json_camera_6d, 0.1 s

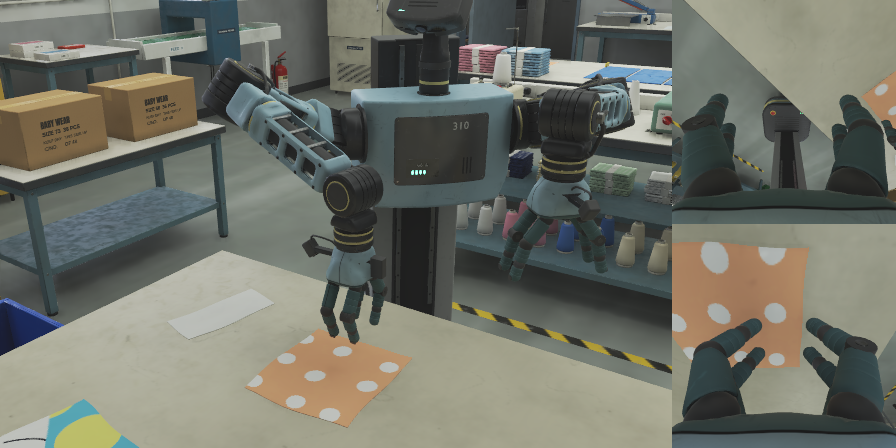R 29 156 1072, 2 93 37, 54 -32 78, 45, tips 19 -31 131, 19 31 131, -19 31 131, -19 -31 131. L 318 57 997, 2 93 37, -99 8 -14, 112, tips 19 66 131, 19 -66 131, -19 -66 131, -19 66 131. Camera 593, -2 -93 -37
{"right": {"position": [0.029, 0.156, 1.072], "rotation": [-0.843, -0.184, 0.505, 0.537, -0.320, 0.780], "gripper": 0.045, "thumb": [0.019, -0.031, 0.131], "index": [0.019, 0.031, 0.131], "middle": [-0.019, 0.031, 0.131], "ring": [-0.019, -0.031, 0.131]}, "left": {"position": [0.318, 0.057, 0.997], "rotation": [0.161, 0.364, -0.917, -0.987, 0.077, -0.143], "gripper": 0.112, "thumb": [0.019, 0.066, 0.131], "index": [0.019, -0.066, 0.131], "middle": [-0.019, -0.066, 0.131], "ring": [-0.019, 0.066, 0.131]}}

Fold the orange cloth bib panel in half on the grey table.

{"right": {"position": [0.029, 0.174, 1.080], "rotation": [-0.843, -0.184, 0.505, 0.537, -0.321, 0.780], "gripper": 0.045, "thumb": [0.019, -0.031, 0.131], "index": [0.019, 0.030, 0.131], "middle": [-0.019, 0.030, 0.131], "ring": [-0.019, -0.030, 0.131]}, "left": {"position": [0.319, 0.058, 0.997], "rotation": [0.162, 0.364, -0.917, -0.987, 0.076, -0.144], "gripper": 0.112, "thumb": [0.019, 0.066, 0.131], "index": [0.019, -0.066, 0.131], "middle": [-0.019, -0.066, 0.131], "ring": [-0.019, 0.066, 0.131]}}
